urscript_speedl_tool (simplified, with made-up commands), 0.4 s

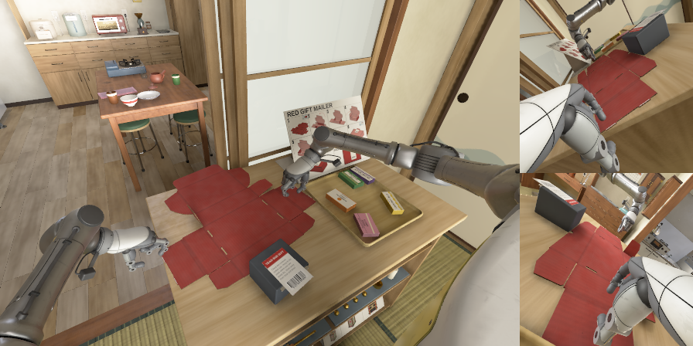R 133 637 710, -11 99 -7, -86 -13 -49, 24, tips 15 23 122, 17 79 124, 6 47 80, -11 43 72. L -301 637 421, 12 99 9, -78 15 -60, 24, tips 15 -22 122, 17 -78 123, 6 -47 81, -11 -43 72. Base. Camera 667, 1 60 80, 100 -1 0

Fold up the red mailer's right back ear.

right: speedl(in_tool([0.136, 0.017, 0.001, -0.02, -0.01, 0.02]), a=5)
right: rq_move(196)
right: set_thumb([0.000, 0.000, 0.000])
right: set_index([0.000, 0.000, 0.000])
right: set_middle([0.000, 0.000, 0.000])
right: set_ring([0.000, 0.000, 0.000])
left: speedl(in_tool([0.162, -0.135, 0.019, -0.01, -0.01, -0.13]), a=5)
left: rq_move(196)
left: set_thumb([0.000, 0.000, 0.000])
left: set_index([0.000, 0.000, 0.000])
left: set_middle([0.000, 0.000, 0.000])
left: set_ring([0.000, 0.000, 0.000])
set_base([0.000, 0.000, 0.000])
